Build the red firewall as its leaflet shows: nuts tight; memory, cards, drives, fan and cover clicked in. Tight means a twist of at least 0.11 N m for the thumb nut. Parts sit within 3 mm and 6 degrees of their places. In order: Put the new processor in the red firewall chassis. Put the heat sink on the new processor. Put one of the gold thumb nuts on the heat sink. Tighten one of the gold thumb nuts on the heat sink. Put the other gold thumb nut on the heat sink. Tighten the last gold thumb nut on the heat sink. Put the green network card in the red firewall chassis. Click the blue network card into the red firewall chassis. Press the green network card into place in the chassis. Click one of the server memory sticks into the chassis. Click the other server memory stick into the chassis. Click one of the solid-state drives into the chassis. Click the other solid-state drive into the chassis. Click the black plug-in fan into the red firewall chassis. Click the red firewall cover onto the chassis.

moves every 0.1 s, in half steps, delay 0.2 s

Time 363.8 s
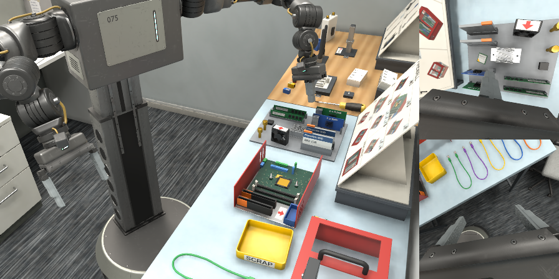C537 R422663420535588469433500426110e339597432 L589685555515594470426531560000e570608634

L509474486510506497500
L509476489508504497500
L509480491508502497500
L508484494506502498500e507486483
L506486495e506484488
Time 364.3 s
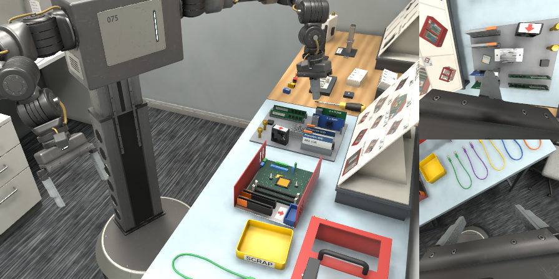C537 R422663420535588469433500426110e339597432 L591679551515596477430527566000e573604626

L503492498502502499500
hold
hold
hold
L513528488505500504540
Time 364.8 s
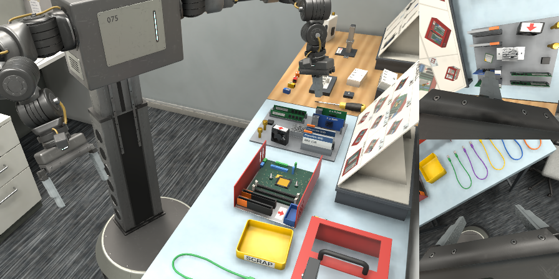C537 R422663420535588469433500426110e339597432 L593677550516597479431526568000e574602623

L527558473510500507540
L535588467515500511540
L532600469519500513540
L524610478521500515527
L517608485521500515500
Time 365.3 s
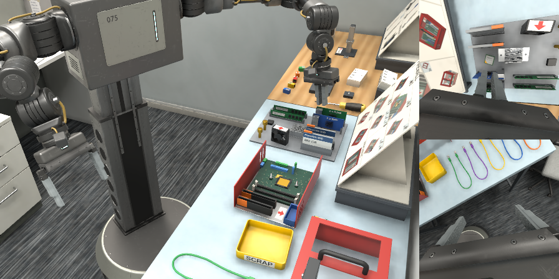C537 R422662420535588469433500426110e339597432 L596686546511598485430519569018e576605613

L508596494515500511500
L503576498510500507500
L500544500
hold
hold
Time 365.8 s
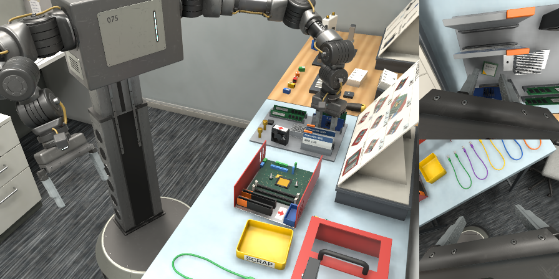C537 R422663420535588469433500426110e339597432 L600709542501600499429501571045e577615593

L498498501500500500500
hold
hold
L501512502
L501524502
